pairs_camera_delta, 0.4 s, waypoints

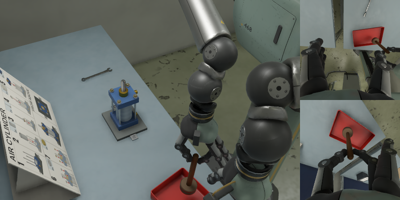R 119 154 930, -1 79 61, 97 16 -19, 10, tips 0 -15 144, 23 88 141, 0 13 146, -23 85 142. L 170 218 710, -3 69 72, -47 -65 60, 126, tips 0 76 145, 23 -74 147, 0 -74 147, -23 -74 147. Base. Camera 996, 4 -69 -72

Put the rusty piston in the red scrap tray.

R: position x=+0 y=+7 z=+7 grip=-10 thumb thumb_x=+0 thumb_y=+16 thumb_z=-7 index index_x=+0 index_y=+1 index_z=-1 middle middle_x=+0 middle_y=-22 middle_z=-10 ring ring_x=+0 ring_y=+0 ring_z=+0 | L: position x=+0 y=+0 z=+0 rotation rx=-0.1 ry=+0.0 rz=+0.0 | base forward=+0 left=+0 turn_left=+0.0
